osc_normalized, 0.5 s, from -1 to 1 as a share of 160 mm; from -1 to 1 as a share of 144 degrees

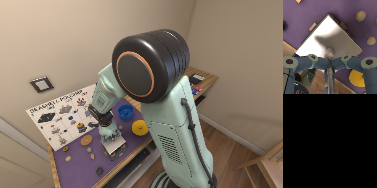R 384 79 985, 2 -2 -100, 26 -96 3, 5, tips 0 -11 132, 9 5 132, -9 5 133. Base. Camera 34 154 1571, 58 -50 -64, -65 -76 0

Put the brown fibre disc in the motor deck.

[0.000, 0.000, 0.000, 0.000, 0.000, 0.000, -0.04, 0.000, -0.215, 0.087, 0.186, 0.102, 0.083, -0.186, 0.110, 0.076, 0.000, 0.000, 0.000]
